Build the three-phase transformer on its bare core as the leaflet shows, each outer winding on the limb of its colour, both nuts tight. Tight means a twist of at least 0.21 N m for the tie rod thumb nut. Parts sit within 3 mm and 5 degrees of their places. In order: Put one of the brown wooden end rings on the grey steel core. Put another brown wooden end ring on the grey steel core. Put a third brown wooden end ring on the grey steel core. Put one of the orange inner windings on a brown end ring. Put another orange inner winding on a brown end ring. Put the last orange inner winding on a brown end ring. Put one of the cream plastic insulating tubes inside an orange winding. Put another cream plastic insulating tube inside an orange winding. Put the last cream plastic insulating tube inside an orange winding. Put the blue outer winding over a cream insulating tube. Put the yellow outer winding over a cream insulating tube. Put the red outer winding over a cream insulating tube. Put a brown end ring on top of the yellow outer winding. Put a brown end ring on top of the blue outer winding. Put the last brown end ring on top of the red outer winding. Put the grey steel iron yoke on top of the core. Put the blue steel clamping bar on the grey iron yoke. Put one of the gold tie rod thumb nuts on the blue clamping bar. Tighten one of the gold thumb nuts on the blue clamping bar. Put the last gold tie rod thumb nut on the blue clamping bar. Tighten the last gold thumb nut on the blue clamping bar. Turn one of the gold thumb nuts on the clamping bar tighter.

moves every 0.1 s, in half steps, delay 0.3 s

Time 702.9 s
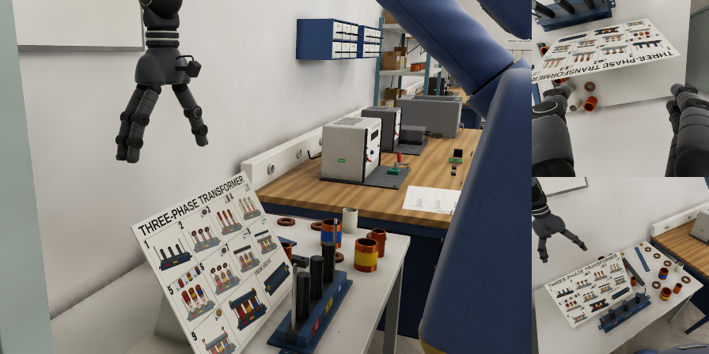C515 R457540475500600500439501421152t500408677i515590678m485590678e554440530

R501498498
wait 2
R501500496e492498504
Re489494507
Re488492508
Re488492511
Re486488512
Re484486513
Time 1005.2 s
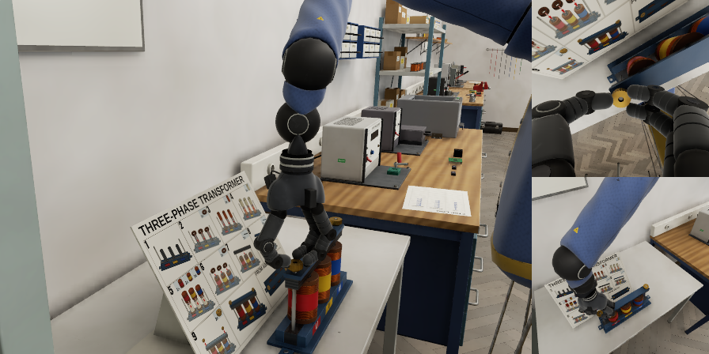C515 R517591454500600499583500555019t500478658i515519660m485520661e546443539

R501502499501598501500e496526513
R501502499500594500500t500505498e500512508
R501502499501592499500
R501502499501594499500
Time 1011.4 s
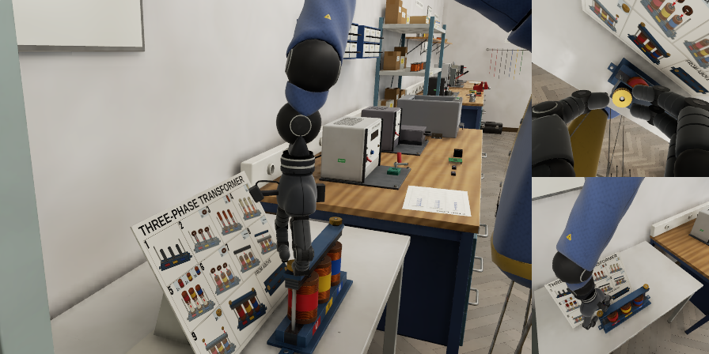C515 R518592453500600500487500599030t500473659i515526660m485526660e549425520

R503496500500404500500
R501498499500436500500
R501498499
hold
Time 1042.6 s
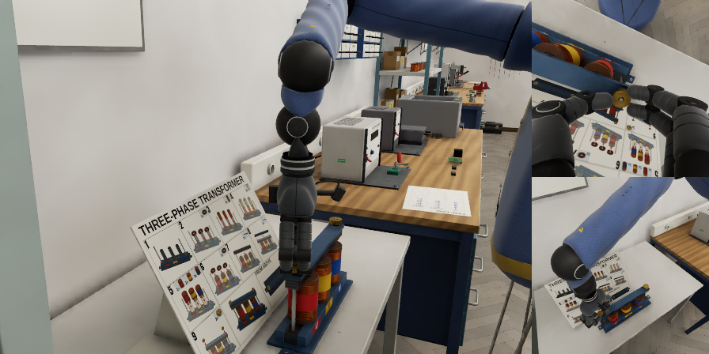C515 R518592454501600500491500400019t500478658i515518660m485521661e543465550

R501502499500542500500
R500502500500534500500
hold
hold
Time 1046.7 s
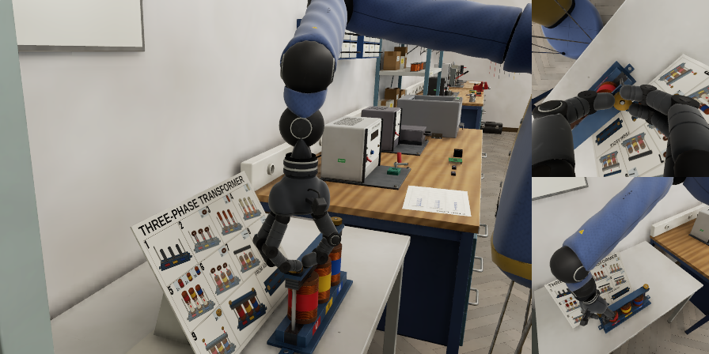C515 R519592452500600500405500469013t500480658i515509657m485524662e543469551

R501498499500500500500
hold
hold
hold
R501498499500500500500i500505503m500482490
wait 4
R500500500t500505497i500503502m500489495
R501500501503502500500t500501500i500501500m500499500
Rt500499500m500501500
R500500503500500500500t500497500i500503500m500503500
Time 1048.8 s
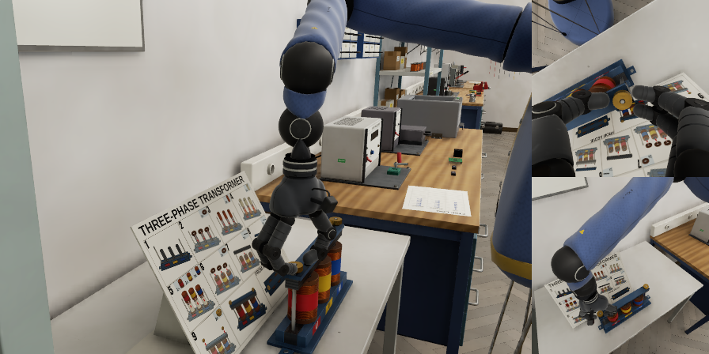C515 R518593453500600500424500435034t500473658i515528659m485530661e543468550

R499498499499398501500
R499498499499398501500e505468491
R500498497500400500500
R497496497500398500500
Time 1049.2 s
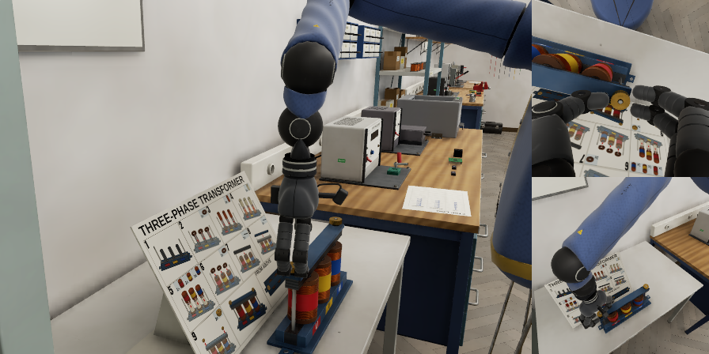C515 R518593454500600500488500401031t500473658i515526660m485526660e543461547

R500498497500398500500e503472484
R498498496500398500500
R500498497500398500500e503468481
R500498497499406501500
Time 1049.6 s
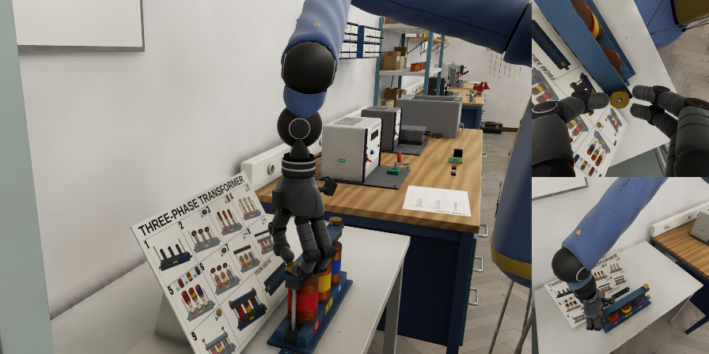C515 R518593454500600500558500418031t500473658i515526660m485526660e544454544

R500496497499438501500
hold
hold
hold
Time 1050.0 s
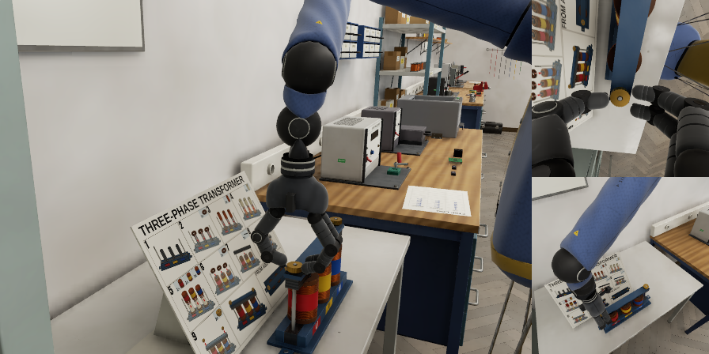C515 R517593453500600500595500468031t500473658i515526660m485526660e545447540

Rt500507500i500492500m500492500
R501498499500502500500t500511500i500489500m500489500
R500498500t500503500i500497500m500497500
R500500500501504499500t500500498i500501499m500501499
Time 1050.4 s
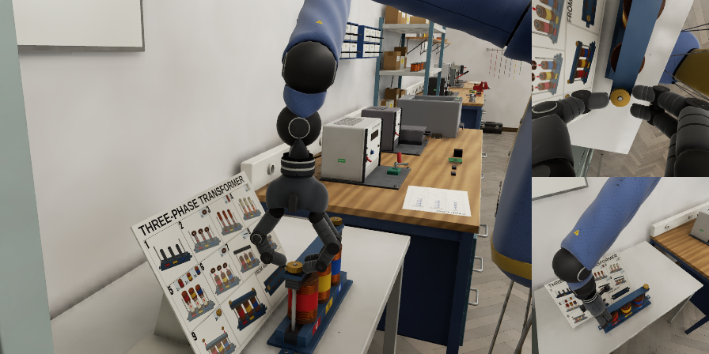C515 R517593453500600500598500478030t500473658i515525660m485526660e545447540

hold
R500500500500504500500t500503499i500497499m500498499
R500498500500510500500
R500498500500518500500
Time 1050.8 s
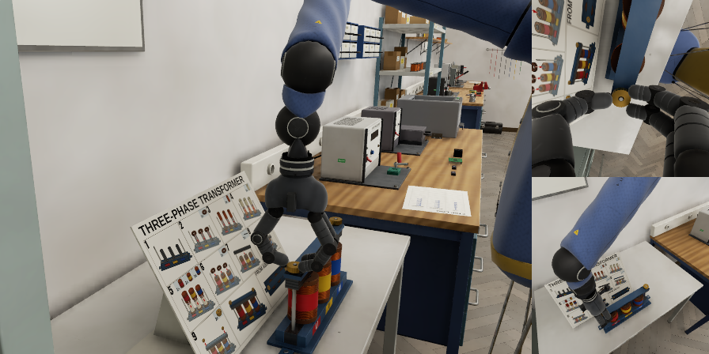C515 R517592454500600500597500476020t500477658i515520660m485520660e545447540

R500498500500514500500t500503499i500497499m500496499
Rt500503499i500496499e501498501
Rt500504499m500494498
Rt500504498i500496498
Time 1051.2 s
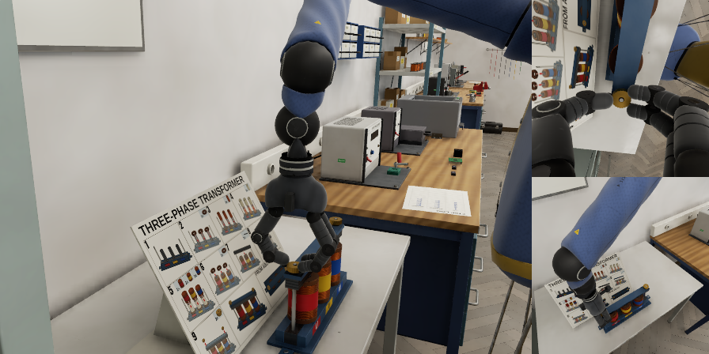C515 R517593454500600500595500468019t500478658i515519660m485521660e545448541

R500498497t500505498i500495498m500493497
hold
Rt500506497i500495497
Ri500494497m500492496
hold
R500498497500506500500t500507497i500493497m500491496
R500498497500526500500
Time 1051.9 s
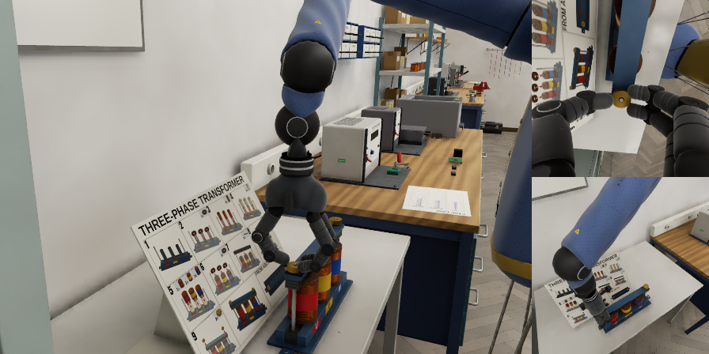C515 R517592454500600500594500467019t500479658i515519660m485521660e545447541

R498498496500540500500t500508496i500493496
R500500494500528500500t500509496i500492496m500489495
R498500493
Rt500510496m500486494
hold
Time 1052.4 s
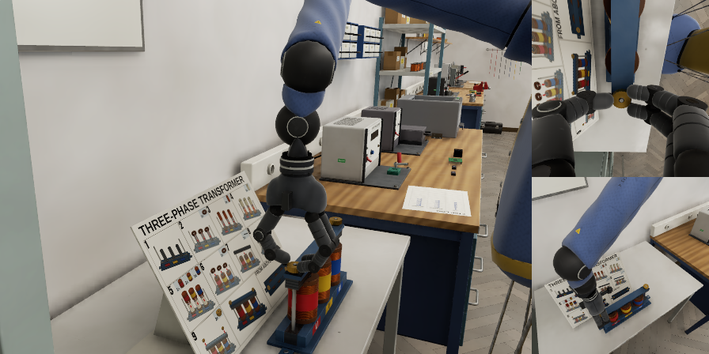C515 R517592454500600500588500453018t500479658i515518660m485522661e545449542

R498500493500510500500t500511495i500492495m500486493
R498500493500530500500
R500500494500540500500
R498500493500530500500t500512494i500491494m500484492
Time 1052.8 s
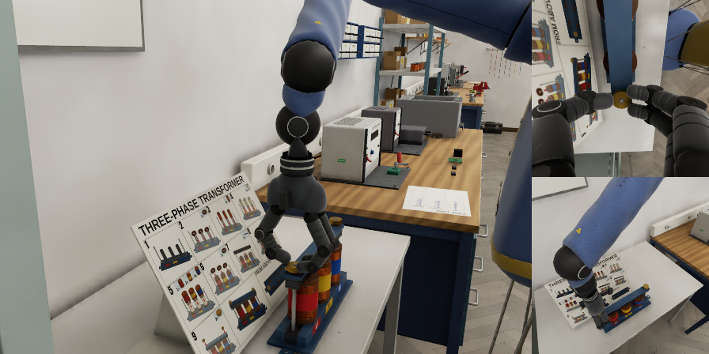C515 R517592455500600500586500450018t500479658i515518660m485522661e545449542

Rt500513494i500492495m500482492e499502499
hold
Rt500514493i500492495m500481491
R497498492501508499500
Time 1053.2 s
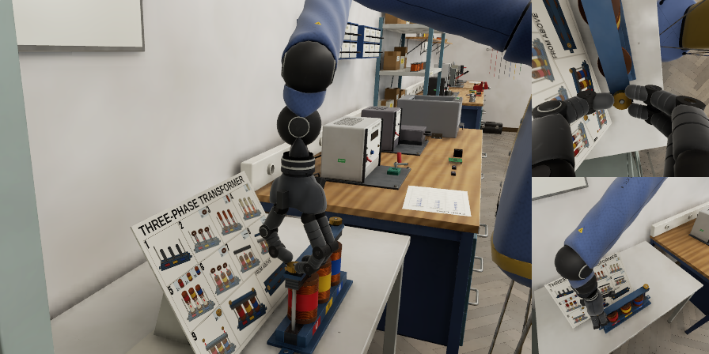C515 R518592455500600500575500434017t500479658i515516660m485523661e545452544

R498498493501528499500t500515492i500491494
R498498493500542500500
R498498493500530500500m500480490
Rt500514492i500494495m500480490
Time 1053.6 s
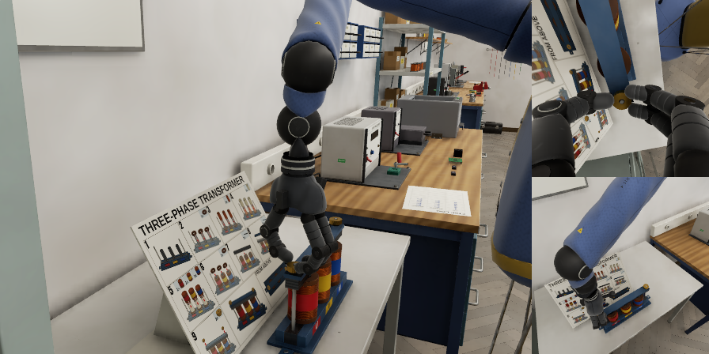C515 R518592455500600500572500431017t500480658i515515660m485523661e545451544

Rt500513493i500496497
R497500492500504500500
Ri500497498
hold
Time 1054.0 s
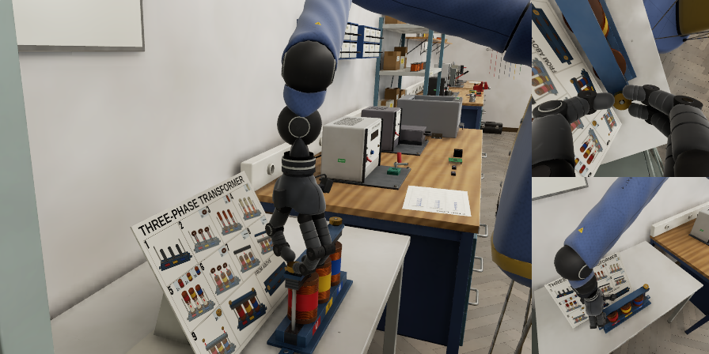C515 R518592455500600500561500420015t500480658i515512658m485523661e545453545

R500498497500500500500
hold
hold
hold
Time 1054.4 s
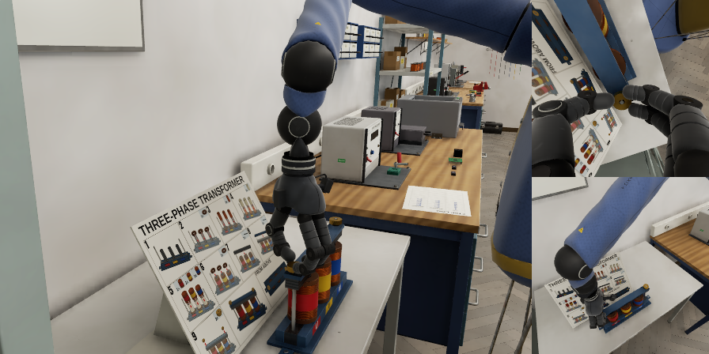C515 R518592455500600500560500420015t500480658i515512659m485523662e545453545

R501498499500500500500
hold
hold
Rt500512493i500498499m500479489
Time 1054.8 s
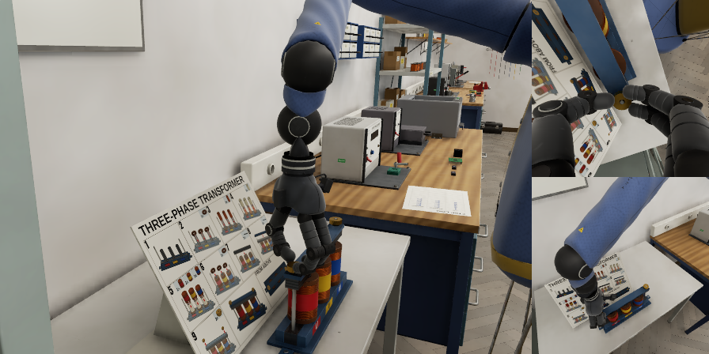C515 R518592455500600500561499421015t500480658i515512659m485523662e545453546

Rt500511494m500482491
R500498494500502500500t500504498i500499500m500492497
R497500492500504500500t500499500i500501500m500501500
Rt500498500i500502500m500502500
Rt500497500i500504500m500504500
Rt500495500i500506500m500505500
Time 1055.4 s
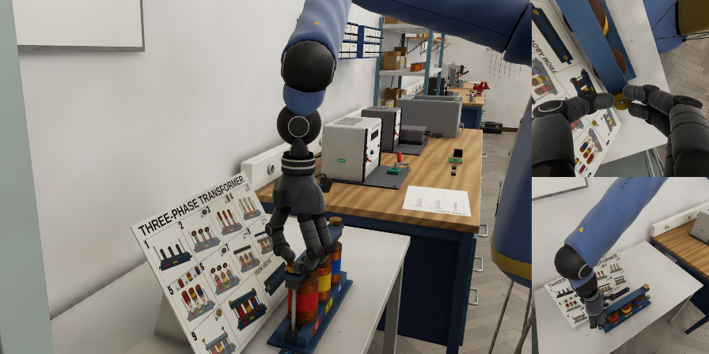C515 R518592455501600500561499420015t500480658i515512659m485523662e545453546

Rt500492500i500516501m500507499
Rt500494500i500519502m500503499
Ri500520503m500499499
Ri500506501
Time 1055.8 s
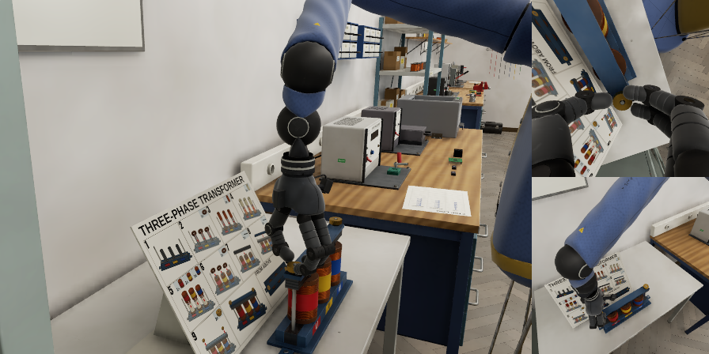C515 R518593455501600500560499420022t500476658i515513657m485528662e545454546

Ri500499501
Ri500496500
hold
Ri500498500
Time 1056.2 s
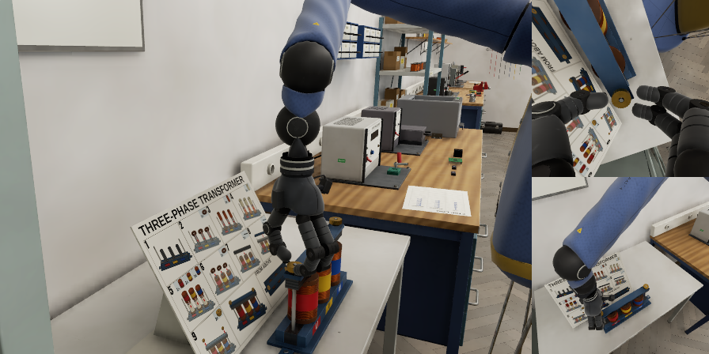C515 R517592454501600499560499420037t500471658i515532660m485529661e545454545

R500496497
R500478497
R501456499
R512442519500492500500
R524442548500482500500
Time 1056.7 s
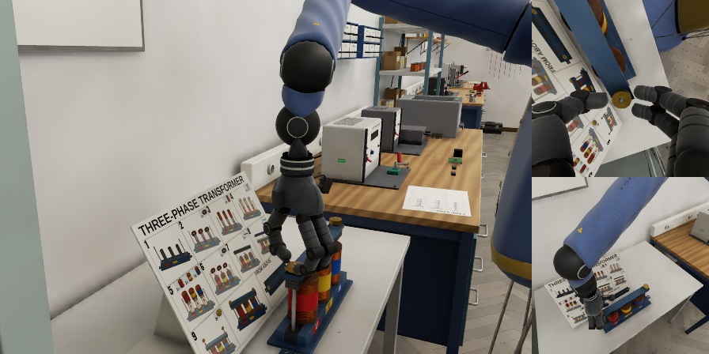C515 R517592454501600499560499420034t500471658i515528660m485528661e545454545

R534452573500474500500e559452563
R540468587500470500500
R543480592500466500500
R544488595501466499500
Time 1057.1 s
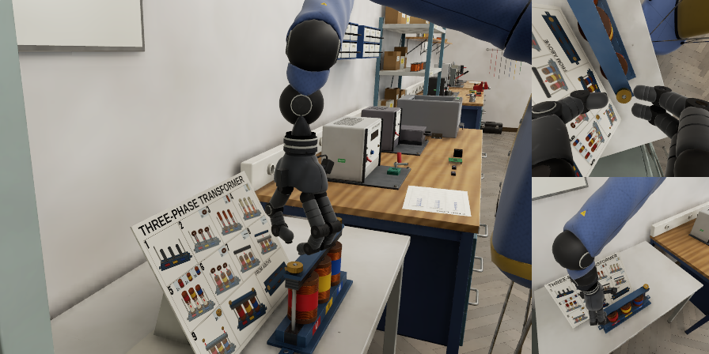C515 R519582459500600499564500423034t500471658i515527660m485528661e550446551

R544492595501464499500e571482574
R543496592501466499500e572484572
R543502592503466500500e572490570
R543510592501466501500e575502572
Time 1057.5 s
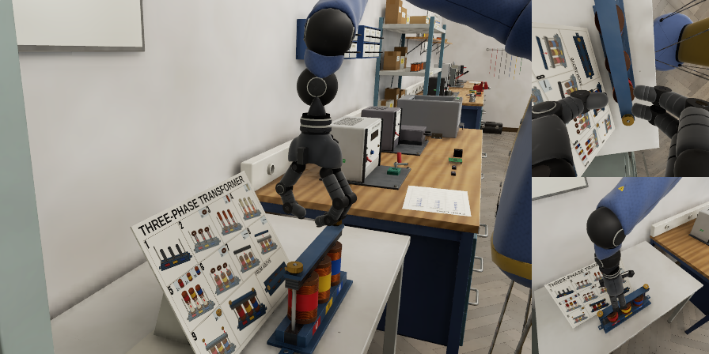C515 R528578479500600499580500441034t500471658i515527660m485528661e565440567

R542518591500466500500e573512571
R542528588501468499500e566520567
R534544573501474499500e547530553
R524558551503480500500e523544540
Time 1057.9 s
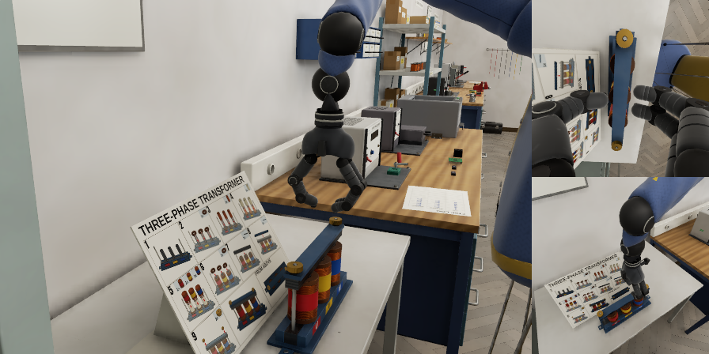C515 R537578499499600500593500463034t500471658i515527660m485528661e580437582

R513554525e503544524
R506538505e492534512
R501520496e493518507
Re499508504
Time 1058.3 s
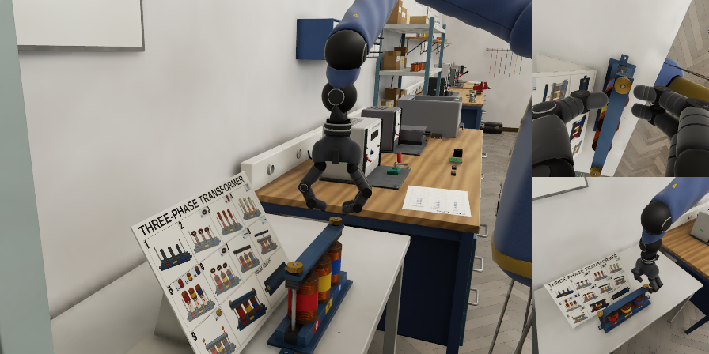C515 R543586514500600499598500480034t500471658i515527660m485528661e590443593

R500498497500500500500
hold
Rt500502500i500498500m500497499
Rt500510500i500489500m500488499
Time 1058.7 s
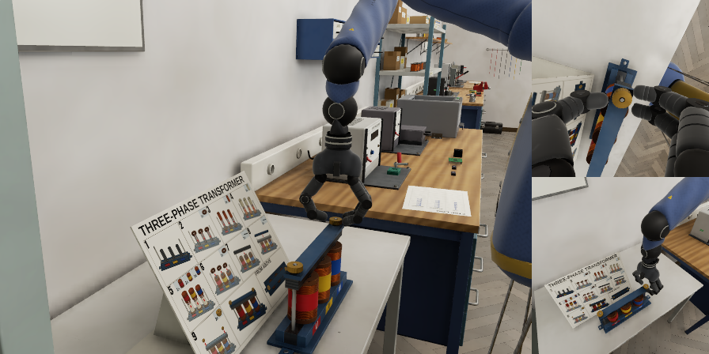C515 R544593516500600500599500483034t500471658i515527660m485528661e588447594

Rt500511500i500488500m500487499
R500498497500502500500t500510500i500490500m500494500
R501498499500504500500t500497499i500499499m500499499
Rt500504495i500493495m500493495
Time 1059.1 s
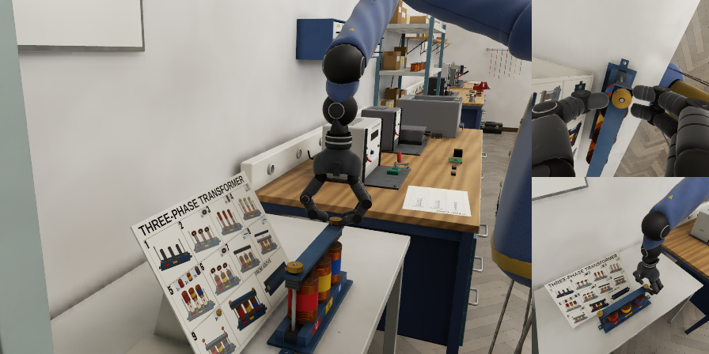C515 R544593516500600500599500483028t500474658i515524660m485524660e589447594

R500500497501502501500t500511492i500488493m500487493
R500498497501504501500t500515491i500487492m500485492
R499498499500506500500i500487493
R499498499500534500500t500516491i500484492m500483492
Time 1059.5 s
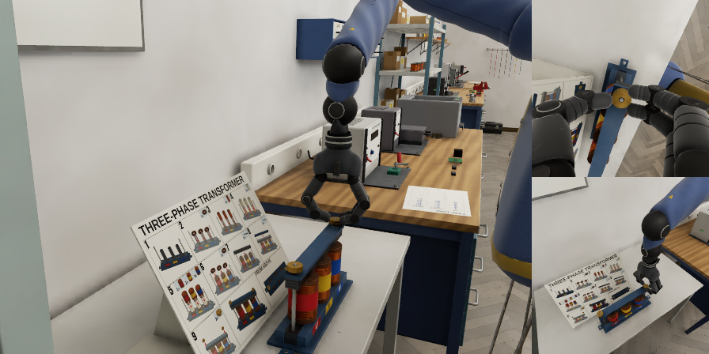C515 R544593516500600500598500481020t500477658i515519660m485520660e589448595

R499498499500572500500t500516492e506510508
R501498499500594500500
R501498499501600499500
R501498499501596499500e506516511
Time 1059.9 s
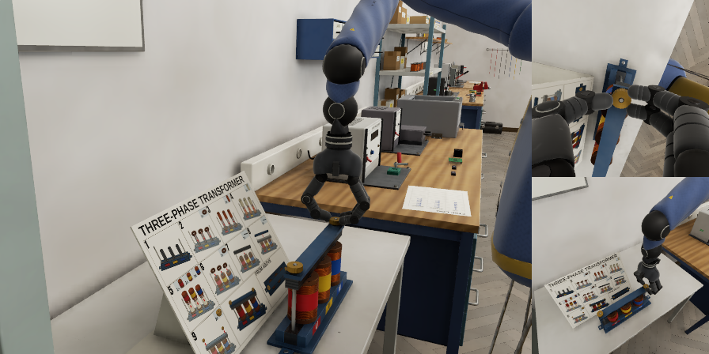C515 R544593516500600500596500471019t500478657i515519660m485520660e589448595

R501498499500574500500
R501498499501554501500
R501498499500544500500
R500498497501538499500e500504503
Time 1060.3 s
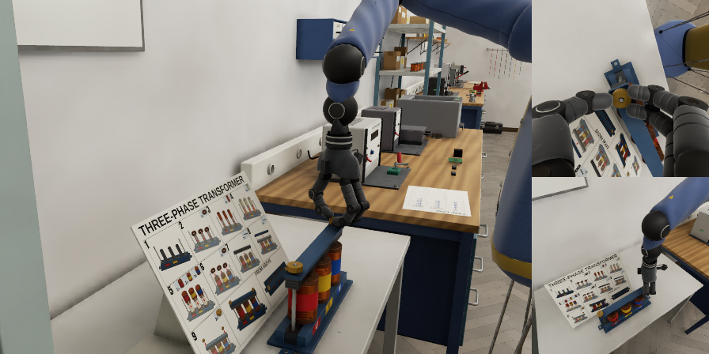C515 R545593516500600500557500418019t500478658i515519660m485520660e589451596

R500498497500522500500
hold
R501498499500502500500
hold
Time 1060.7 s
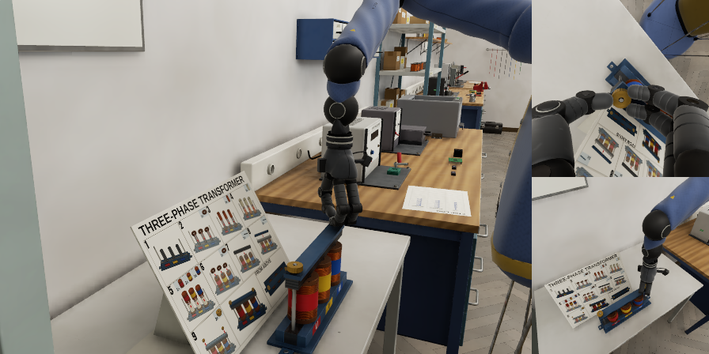C515 R545593516500600500526500404019t500478658i515519661m485520661e590452597

R500498497501508499500
R501498499500528500500
R501498499500540500500
R501498499501528501500
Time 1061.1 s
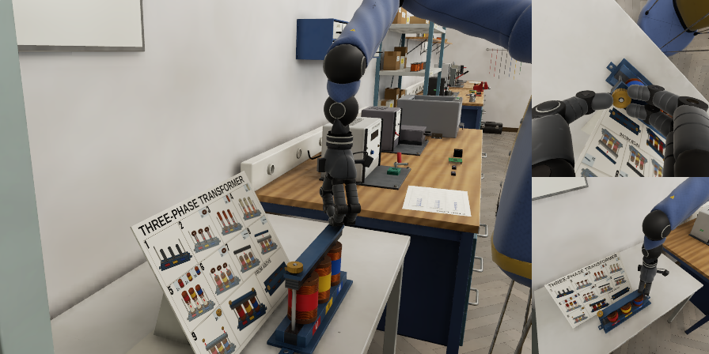C515 R545593516500600499523499403019t500478658i515519661m485520661e590452597

hold
R500498497500504500500
hold
hold
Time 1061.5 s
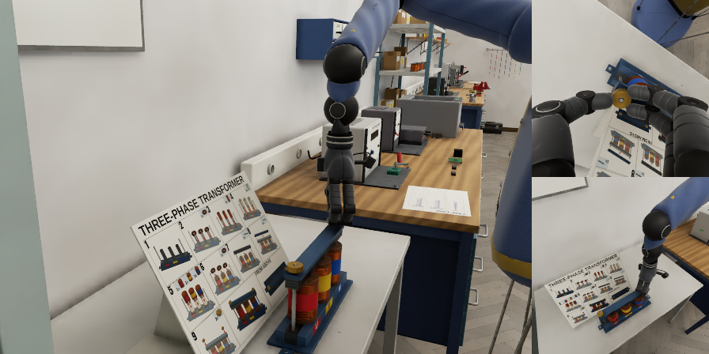C515 R545593516500600500504500400019t500478658i515519661m485520661e590453598

R500498497501522499500e499498499
R500498497501542499500t500515492
R500498497500534500500
hold
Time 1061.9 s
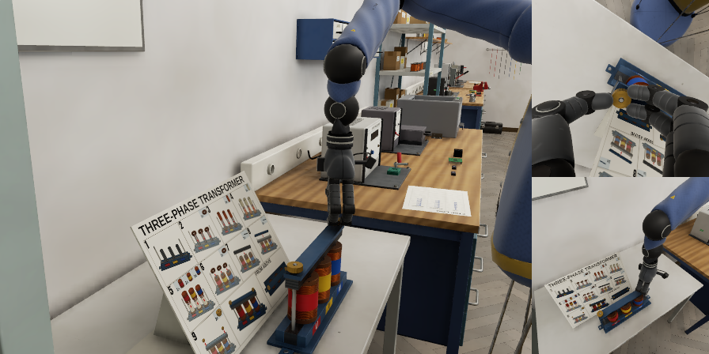C515 R545593516500600499503499400019t500478658i515519661m485520661e591453598

hold
R500498497501524499500
R500498497501544499500
R499500499500534500500
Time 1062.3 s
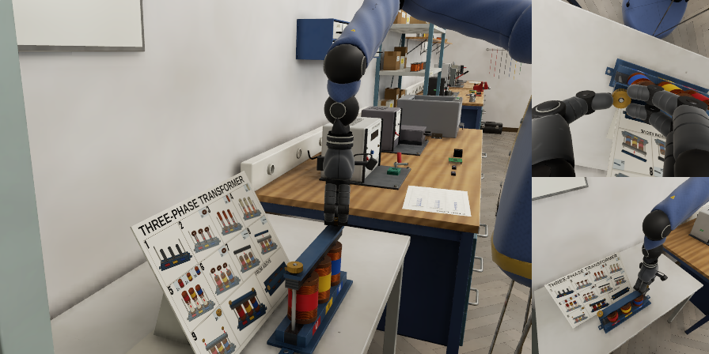C515 R545593516500600499484499401019t500478658i515519661m485520661e591454598

Rt500514493i500487491
R497498500500504500500
hold
R497498500500506500500
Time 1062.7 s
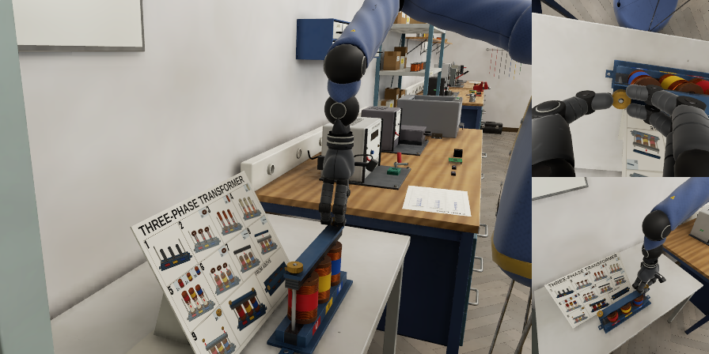C515 R545593516500600500466500406018t500478658i515517661m485521661e590455599

R499498499500524500500e503500500
R499498499501542499500
R499498499501534499500
hold
